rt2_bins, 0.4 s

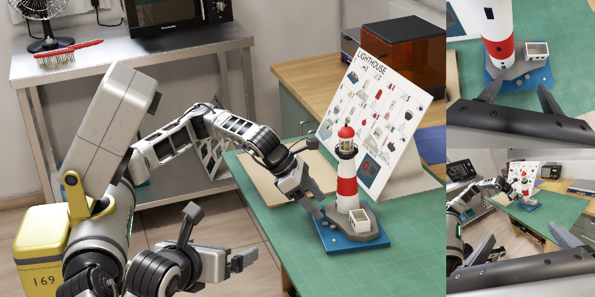R 304 -285 278, 43 80 -42, 89 -46 5, 110. L 538 131 73, 56 -13 -82, -24 -97 -1, 71. Base. Camera 334 -1180 927, 0 89 -46, 99 -5 -10

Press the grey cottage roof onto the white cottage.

0 128 128 128 128 128 128 0 112 176 129 128 127 73 89 128 128 128
